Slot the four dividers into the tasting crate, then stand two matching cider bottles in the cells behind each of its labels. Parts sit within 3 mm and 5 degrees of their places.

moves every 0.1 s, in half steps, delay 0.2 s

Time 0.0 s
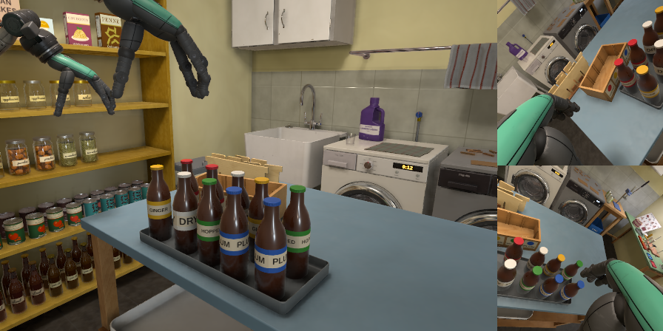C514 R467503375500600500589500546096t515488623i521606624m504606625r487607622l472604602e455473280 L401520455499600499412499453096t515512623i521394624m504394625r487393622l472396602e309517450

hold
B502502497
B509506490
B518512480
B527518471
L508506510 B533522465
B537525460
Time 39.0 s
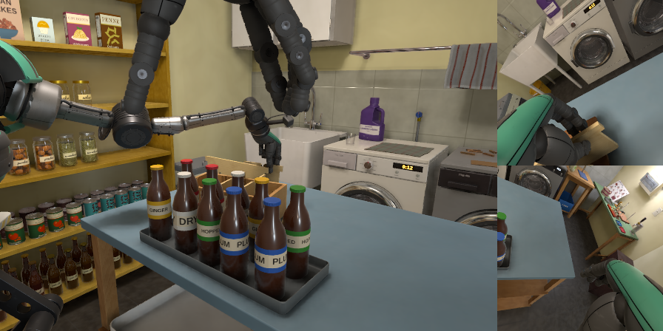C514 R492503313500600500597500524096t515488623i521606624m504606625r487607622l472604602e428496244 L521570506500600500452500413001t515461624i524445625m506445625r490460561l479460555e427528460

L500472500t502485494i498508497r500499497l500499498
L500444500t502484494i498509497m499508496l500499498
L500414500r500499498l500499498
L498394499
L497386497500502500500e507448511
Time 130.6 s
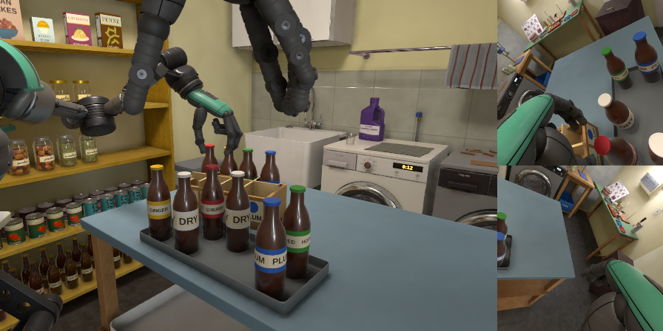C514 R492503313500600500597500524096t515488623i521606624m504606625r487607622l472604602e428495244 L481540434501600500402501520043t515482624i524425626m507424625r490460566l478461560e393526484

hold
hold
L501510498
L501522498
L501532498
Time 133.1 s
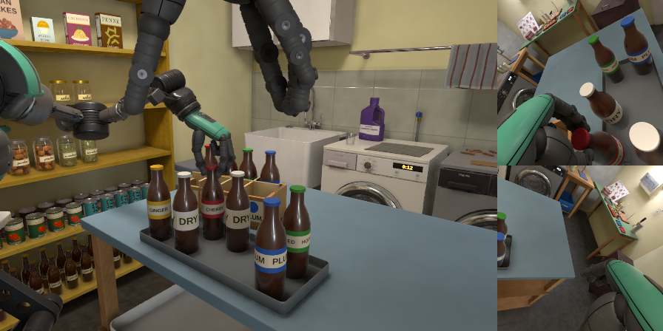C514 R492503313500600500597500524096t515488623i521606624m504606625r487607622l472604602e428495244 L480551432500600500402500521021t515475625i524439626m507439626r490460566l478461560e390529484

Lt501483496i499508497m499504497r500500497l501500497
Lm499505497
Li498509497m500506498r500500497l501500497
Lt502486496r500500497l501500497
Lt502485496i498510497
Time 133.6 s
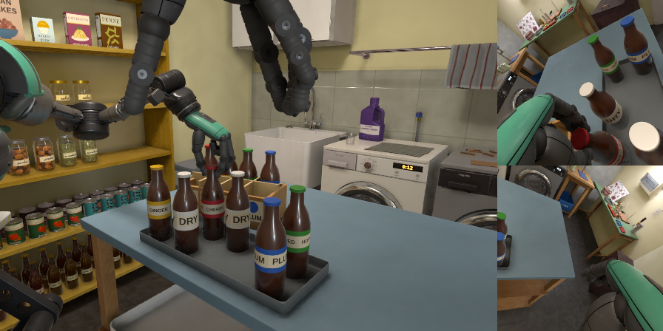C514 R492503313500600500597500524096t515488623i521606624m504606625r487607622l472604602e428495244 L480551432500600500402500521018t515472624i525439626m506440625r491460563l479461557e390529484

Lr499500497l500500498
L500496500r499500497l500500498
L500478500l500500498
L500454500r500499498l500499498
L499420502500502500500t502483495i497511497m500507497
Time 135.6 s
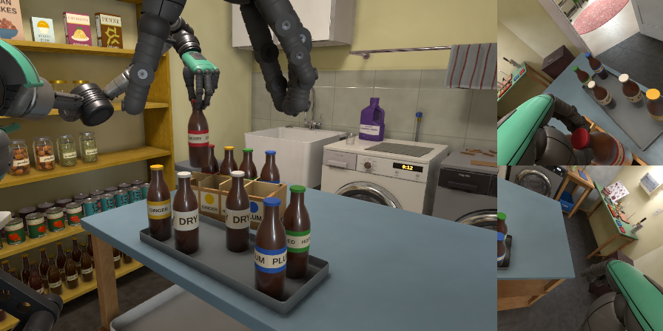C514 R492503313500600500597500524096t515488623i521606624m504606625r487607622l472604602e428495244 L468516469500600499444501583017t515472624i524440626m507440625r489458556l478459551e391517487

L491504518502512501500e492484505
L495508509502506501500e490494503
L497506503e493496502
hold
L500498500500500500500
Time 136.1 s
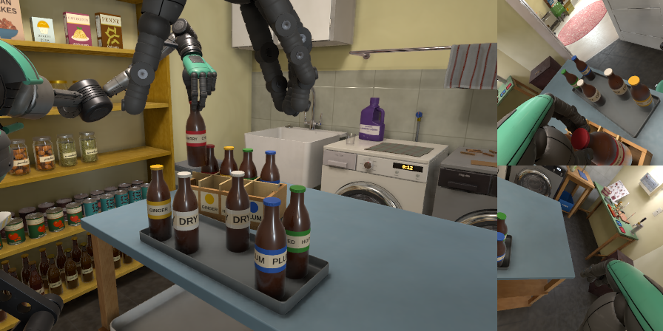C514 R492503313500600500597500524096t515488623i521606624m504606625r487607622l472604602e428495244 L466518474500600500453500588017t515472624i524440626m507440625r489458556l478459551e389515488

hold
hold
L499504497
L500510496
L501514498
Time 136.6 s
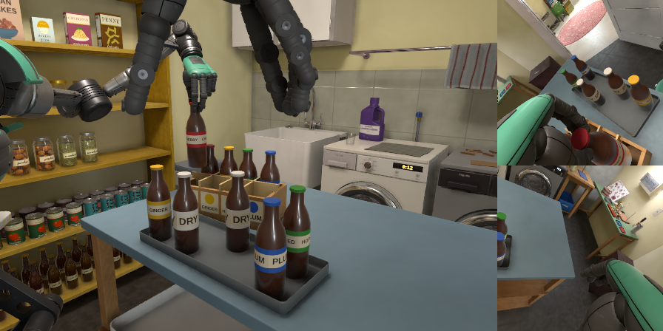C514 R493503313500600500597500524096t515488623i521606624m504606625r487607622l472604602e428495244 L466519474500600500453500588017t515472624i524440626m507440625r489458556l478459551e389515488

L501514498
L501514498499500502500
L500514496
L501516496
L501518498
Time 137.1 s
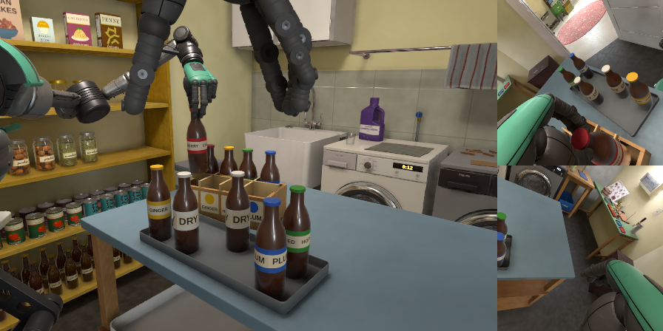C514 R492503313500600500597500524096t515488623i521606624m504606625r487607622l472604602e428495244 L466523473499600500453500588017t515472624i524440626m507440625r489458556l478459551e388516488

L498524499
L498532499t503481494m499507497r500499500
L497554501
L497570501
L497576501
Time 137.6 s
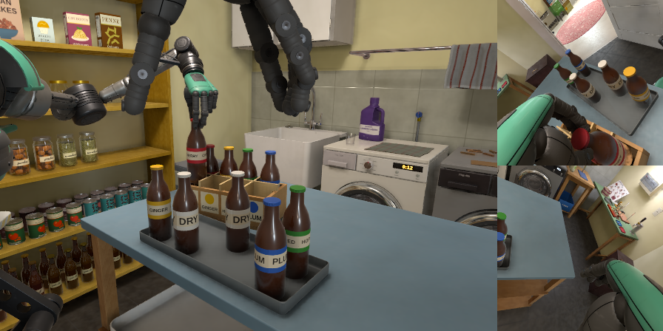C514 R492503313500600500597500524096t515488623i521606624m504606625r487607622l472604602e428495244 L466532473499600500453500588017t515472624i524440626m506440625r490457556l478459551e384518489

L497568501
L498550499
L498530499
L500514500
L500508500
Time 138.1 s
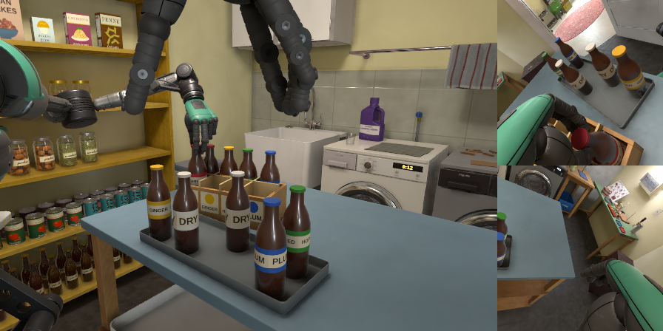C514 R492503313500600500597500524096t515488623i521606624m504606625r487607622l472604602e428495244 L466549473499600499453500588017t515472624i524440626m506440625r490457556l478459551e378521489

L500504500
L500502500
L498502499
hold
hold
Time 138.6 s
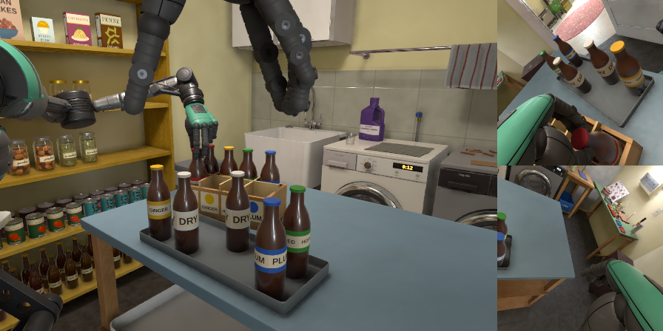C514 R492503313500600500597500524096t515488623i521606624m504606625r487607622l472604602e428495244 L466550473499600500453500588017t515472624i524440626m506440625r490457556l478459551e378521489

hold
L501496498
L501490498
L501490498
L501492498
L500494496
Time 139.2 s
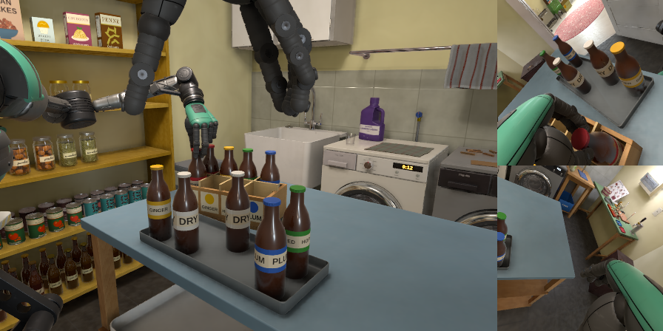C514 R493503313500600500597500524096t515488623i521606624m504606625r487607622l472604602e428495244 L466549473499600500453500588017t515472624i524440626m506440625r490457556l478459551e378521489

L500496496
L499500497
L501502498
L501502498
hold
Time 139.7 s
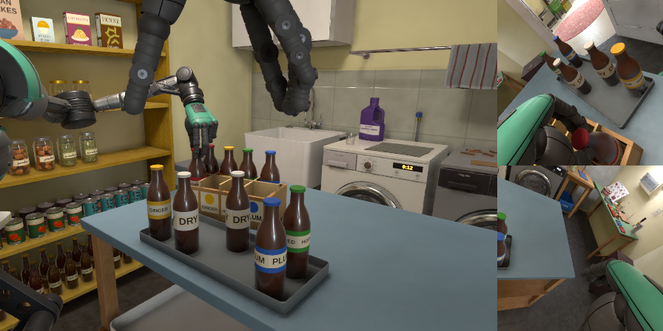C514 R492503313500600500597500524096t515488623i521606624m504606625r487607622l472604602e428495244 L466550473499600500453500588017t515472624i524440626m506440625r490457556l478459551e378521489

L498498499
hold
Lt499502499i500496500m500496499
Lt498511500m501496500
Lt498513500i499496500m501496499
Lt498515500i499496500m501496499
L500502500t499512500i499496500m500496500
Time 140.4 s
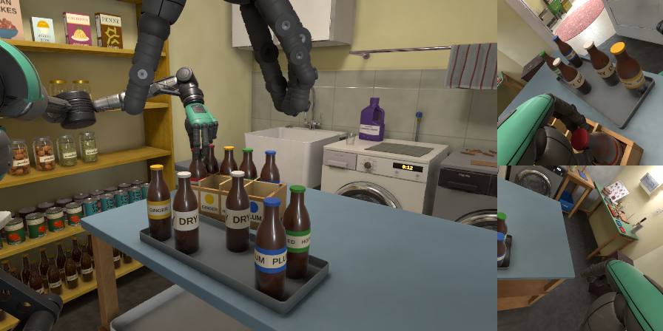C514 R492503313500600500597500524096t515488623i521606624m504606625r487607622l472604602e428495244 L466550472499600500453500588031t513482624i524436626m507437624r490457556l478459551e378521489

L500502500t500502500i499496500m499494501
Lt500496500i498496499m498494501
Lt500493500i498496499m498494501
Lt500495500i499496499m498494500
Li500494500m499495500
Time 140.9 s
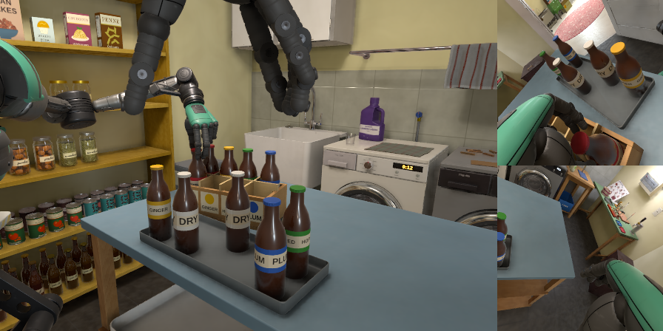C514 R492503313500600500597500524096t515488623i521606624m504606625r487607622l472604602e428495244 L466550472499600500453500588041t512484624i521430625m505428625r490457556l478459551e378521489

Li500495500m499496500
hold
hold
L500478500t503499500i502499500m502499500r500503510l501502509e503490503
L498458495i502500500m502501500r500502507l501502506
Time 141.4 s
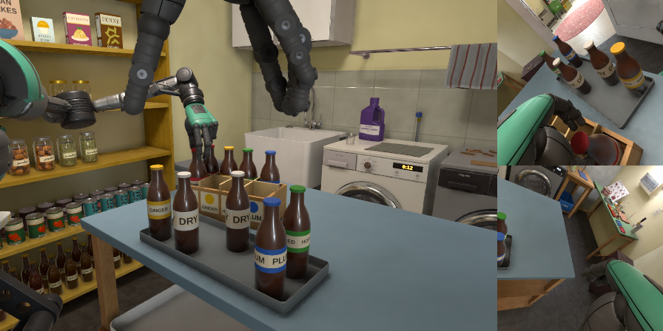C514 R492503313500600500597500524096t515488623i521606624m504606625r487607622l472604602e428495244 L466550472499600500453500588044t512483624i521424625m504424625r490457556l478459551e378521489

L488444470500506500500
L476448440500514500500r500500502l500500502
L466466415500522500500r500500502
L459488399500526500500
L457498392500526500500r500500502l500500501
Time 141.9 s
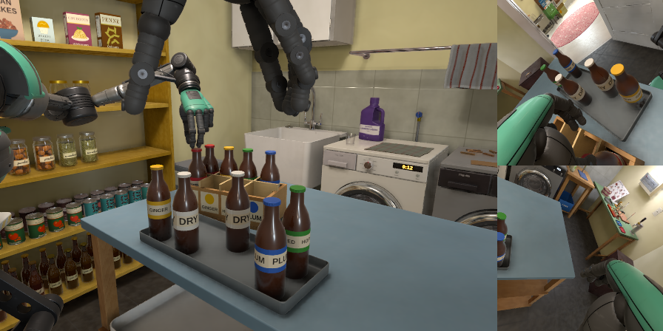C514 R492503313500600500597500524096t515488623i521606624m504606625r487607622l472604602e428496244 L461539459499600500464499593043t515482624i523424625m506424625r490459565l478461559e378519490

L457500392498526499500
L459502397498524499500
L463504409498522499500
L474512437498516499500
L487520467
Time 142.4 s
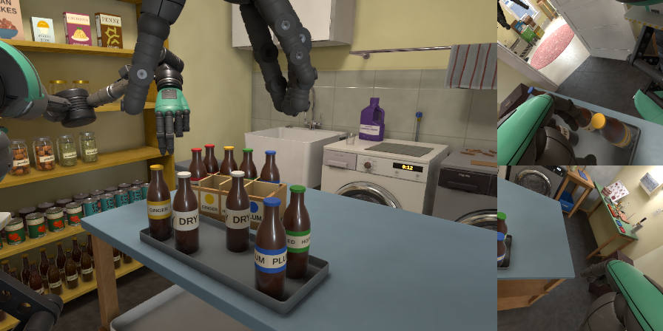C514 R492503313500600500597500524096t515488623i521606624m504606625r487607622l472604602e428496244 L450539434500600501484500599043t515482624i523424625m506424625r490460566l478461559e379521489

L496516488499502502500
hold
hold
hold
L498510499
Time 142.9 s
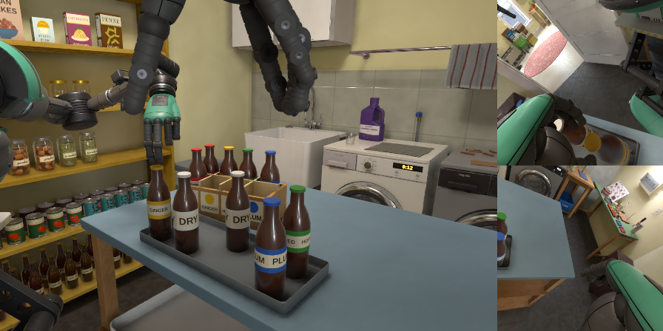C514 R492503313500600500597500524096t515488623i521606624m504606625r487607622l472604602e428496244 L449542431500600500486500599043t515482624i523424625m506424625r490460566l478461559e379522489

L498520499
L498530499
L500532500e487496501
L500532500
L500528500
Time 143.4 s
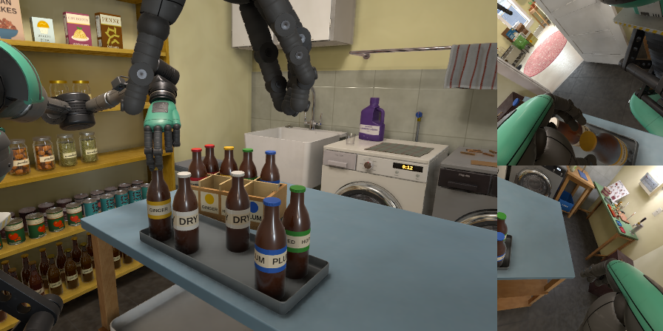C514 R492503313500600500597500524096t515488623i521606624m504606625r487607622l472604602e428496244 L449548431499600500486500599043t515482624i523424625m506424625r490460566l478461559e377522489

hold
L500504500
L500500500
hold
Lt500498500i501502500m500502500
Lt500496500i501504500m500504500
Li500504500
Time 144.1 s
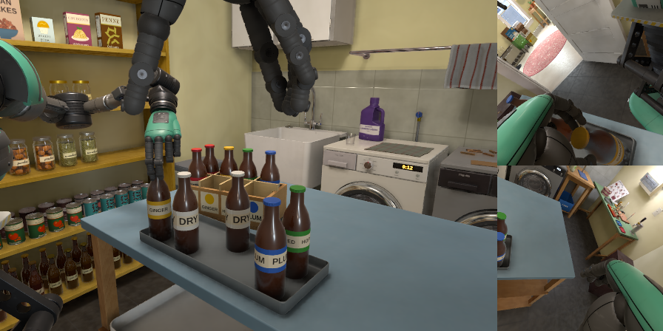C514 R492503313500600500597500524096t515488623i521606624m504606625r487607622l472604602e428495244 L449551431500600500486500599042t515482624i523424625m506425625r490460566l478461559e376522489

Lt500496500i500504500m500504500
Lt500497500i500504500m500504500
Lt500497500i500504500m500504500
Lt500497500i500504500m500504500
Lt500497500i500504500m500504500
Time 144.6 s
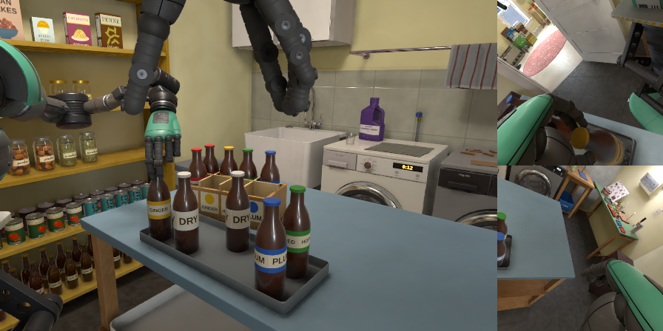C514 R492503313500600500597500524096t515488623i521606624m504606625r487607622l472604602e428495244 L449551431500600500486500599031t515477624i524431625m506431625r490460566l478461559e376522489

Lt500497500i500504500m500504500
Lt499497500i500504500m500504500
Lt499496500i500504500m500504500
Li500504500m501504500
Lt500501500i500499500m501504500
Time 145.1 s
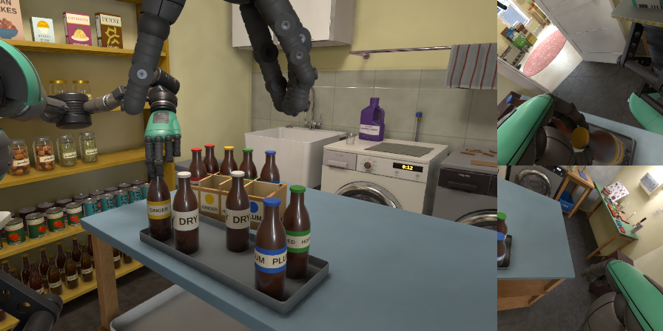C514 R492503313500600500597500524096t515488623i521606624m504606625r487607622l472604602e428495244 L449551431500600500486500599021t515472624i524436625m506437625r490460566l478461559e376522489

Lt501497499i499501499m500501499
Lt501489497i499504498m499503498r500500498l501500499
Lt502485496i499507498m499504497r500500497l501500497
Lt501489497i499505499m500504498
Lt501488497i499506498m500505498r500500497
Lt501489497r500500497l501499498
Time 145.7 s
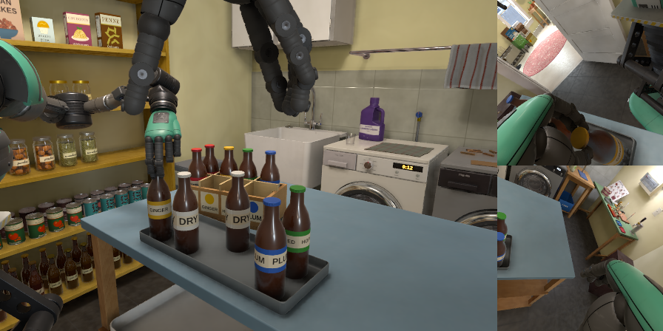C514 R492503313500600500597500524096t515488623i521606624m504606625r487607622l472604602e428495244 L449551431500600500486500599018t515470624i524437625m506438624r490460563l479461557e376522489

Li499507498l501499498
Lr500500497l500499498
L500496500
L498478499r500499497l500500498
L498454499
L500418500t502487496i499507498m500506498r500499497l500499498
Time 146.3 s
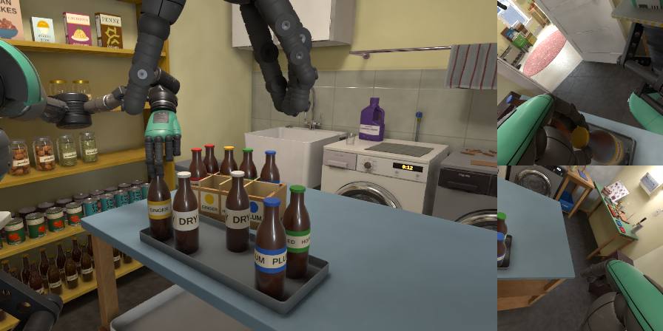C514 R492503313500600500597500524096t515488623i521606624m504606625r487607622l472604602e428495244 L449550431499600500486500599018t515471624i524437625m506438624r490459559l479460554e376522489

L503390503t502485496i499508498r500499498l500499498
L510380512500498500500t502483495i499509497m500507497
L521384523500494500500r500499499
L538400542500488500500t502483495i498511497m500508497r500499499
L552420560500482500500
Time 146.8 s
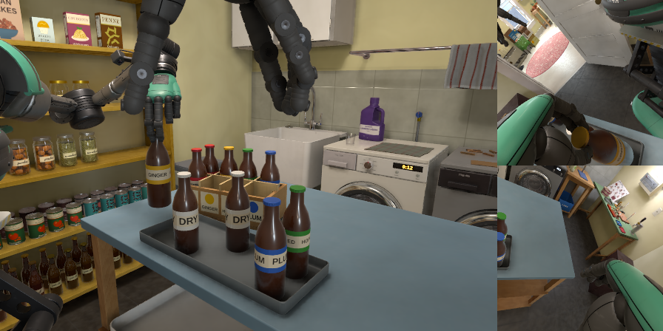C514 R492503313500600500597500524096t515488623i521606624m504606625r487607622l472604602e428495244 L452522434500600500483500599017t515470624i524437625m506439625r490458556l478459551e387520488

L564448575500478500500
L570470582500476500500
L570488582501478498500
L564494575501480498500
L555498563501482498500
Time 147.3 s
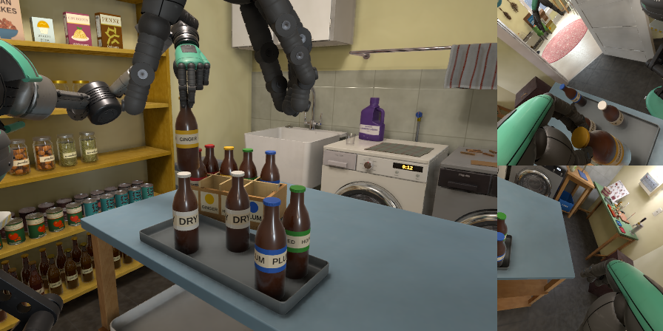C514 R493503313500600500597500524096t515488623i521606624m504606625r487607622l472604602e428495244 L468513452500600499466501594017t515470624i524437625m506439625r490457556l478459551e399516485

L547498552503484499500
L535504539503488499500
L525508531503490499500
L515518518e495500502
L507520509501498498500
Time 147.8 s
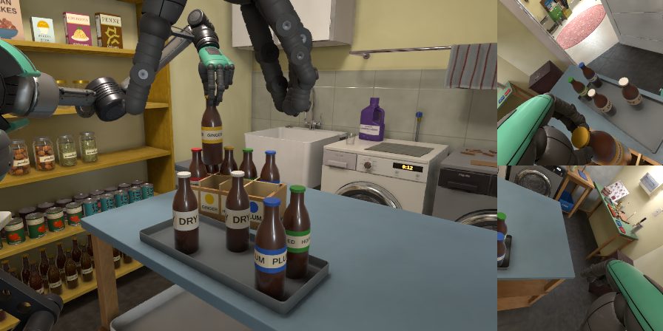C514 R493503313500600500597500524096t515488623i521606624m504606625r487607622l472604602e428495244 L479514465500600500454500589017t515470624i524437625m506439625r490457556l478459551e404513483

L501514503
hold
hold
L499496497
hold
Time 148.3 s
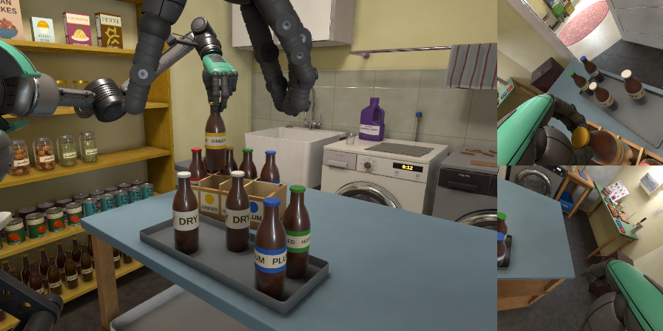C514 R493503313500600500597500524096t515488623i521606624m504606625r487607622l472604602e428496244 L480517466500600500454500589017t515470624i524437625m506439625r490457556l478459551e403514484

hold
L498504499
L500510500
L500514500
L501512498
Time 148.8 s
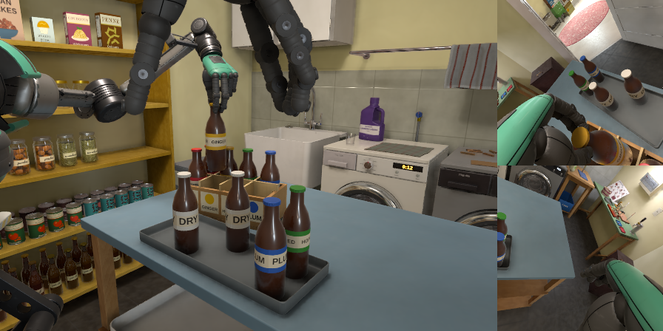C514 R493503313500600500597500524096t515488623i521606624m504606625r487607622l472604602e428496244 L480519466500600500454500589017t515470624i524437625m506439625r490457556l478459551e402515484

L501514498
L501514498
L501514498
L501516498
L501522498
